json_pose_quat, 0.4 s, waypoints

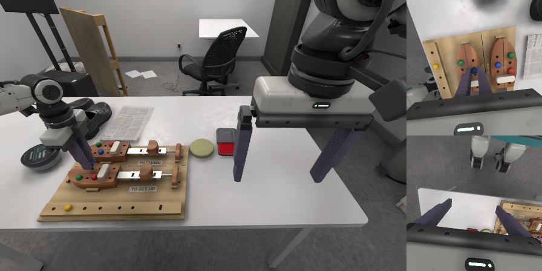R 351 -126 276, 0 0 -100, 0 100 0, 128. L 532 378 81, 0 0 -100, 100 2 0, 17. Base. Camera 154 1 533, 75 1 -66, 1 -100 0
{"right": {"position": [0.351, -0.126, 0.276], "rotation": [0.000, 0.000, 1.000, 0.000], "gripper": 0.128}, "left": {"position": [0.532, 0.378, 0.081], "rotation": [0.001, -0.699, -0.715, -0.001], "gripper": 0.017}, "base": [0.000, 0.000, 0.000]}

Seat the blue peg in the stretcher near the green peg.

{"left": {"position": [0.532, 0.378, 0.077], "rotation": [0.000, -0.699, -0.716, -0.002], "gripper": 0.000}}
